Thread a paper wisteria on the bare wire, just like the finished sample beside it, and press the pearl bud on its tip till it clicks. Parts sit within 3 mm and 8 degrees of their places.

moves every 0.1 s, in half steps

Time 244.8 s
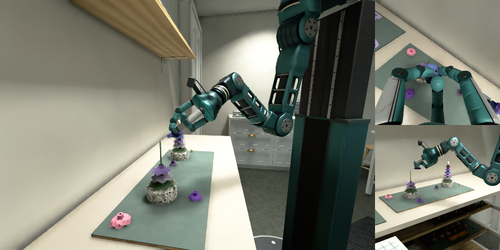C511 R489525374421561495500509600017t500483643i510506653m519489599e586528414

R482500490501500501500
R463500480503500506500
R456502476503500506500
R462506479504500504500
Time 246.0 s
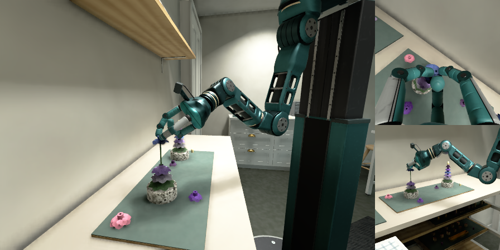C511 R479528369419559496500506600017t500483643i510506653m519489599e580527411

R500520500
R500540500
R501558499
R500564500
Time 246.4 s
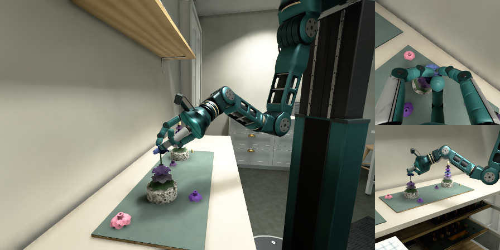C511 R480535368419559496500506600017t500483643i510506652m519489599e582527412

R500558500
R500542500
R501522501
R500508500
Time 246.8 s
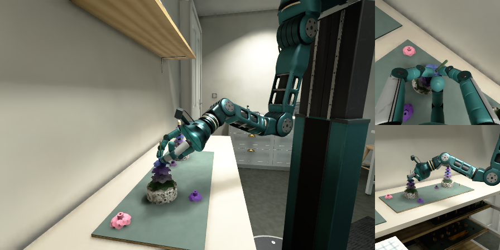C511 R480545368419559496500506600017t500482643i510506652m519489599e585528413

R500500500
hold
Rt500502500i503502500
Rt500504500
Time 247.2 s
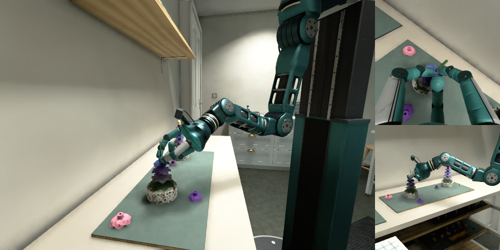C511 R480545368419559496500506600018t500483643i511506653m519489599e585528413

R500500500t500506499i503502500
R500500500501500501500t500506497i503502500
Rt500504498i503502500
Rt500501499i503502500
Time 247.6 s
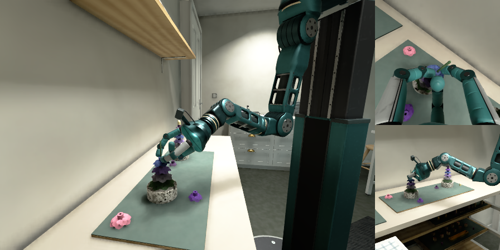C511 R480545368419558497500505600018t500486643i514508653m519489599e585528413

Rt500498499i504502500
Rt500496500
Rt500495500
Rt500497499
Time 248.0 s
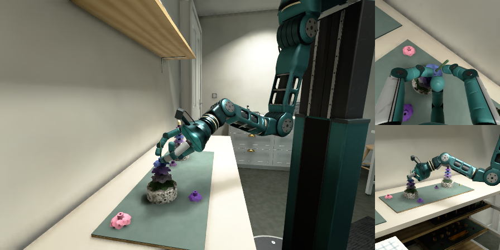C511 R480545368419558497500505600024t500481643i518510653m519489599e585528413

Rt500501500
hold
R500500500t500503501
hold
hold
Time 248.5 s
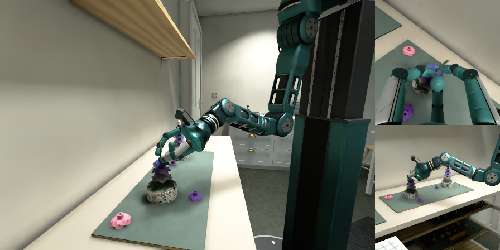C511 R480545368419558497500505600023t500483643i518510653m519489599e585528413

R501496499t500502499
R506494497t500503498
R514490503t500503498
R527490510t500500501
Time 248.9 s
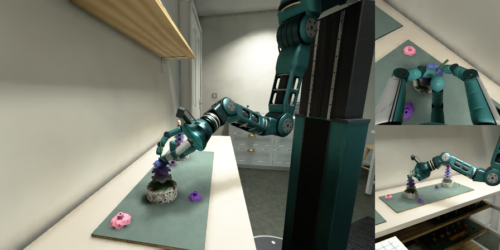C511 R481544368419558497500505600021t500486642i518511653m519489599e586528413

R548500514t500498502
R569516512499498499500
R579540505497492497500
R581558495496488496500
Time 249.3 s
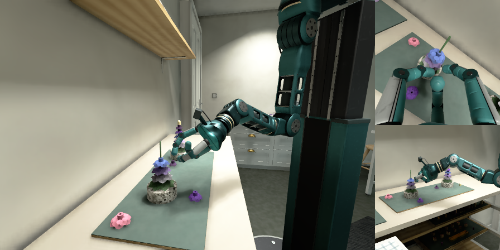C511 R492545371419559495498506600022t500484644i518511653m519489599e598529418

R573570488496488496500
R564572484497490497500
R544562484
R525544489
